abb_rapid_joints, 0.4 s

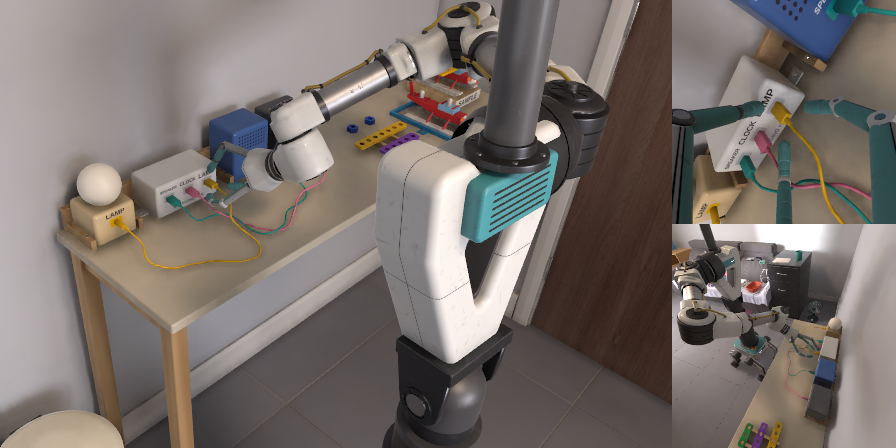R joints 94 39 -113 111 -160 59 96, 688 -103 53, 81 9 -58, -58 -7 -81, 50, tips 0 -31 200, 28 16 200, -27 16 200. Torso joints 284. Base. Camera -318 578 831, 56 -59 -58, -68 -73 8
MoveAbsJ [94.4,39.2,-113.0,110.9,-160.2,59.4,95.5], vmax, fine, tool0;
g_MoveTo 50.2;
Set_thumb [0.0,-31.5,199.7];
Set_index [27.7,15.8,199.9];
Set_middle [-26.8,15.8,199.6];
Set_torso [284.3];
Set_base [0.0,0.0,0.0];

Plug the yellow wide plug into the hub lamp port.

MoveAbsJ [101.0,42.8,-112.7,119.7,-151.2,63.9,92.6], vmax, fine, tool0;
g_MoveTo 50.1;
Set_thumb [0.0,-31.8,199.6];
Set_index [27.5,15.8,199.9];
Set_middle [-26.4,15.2,199.9];
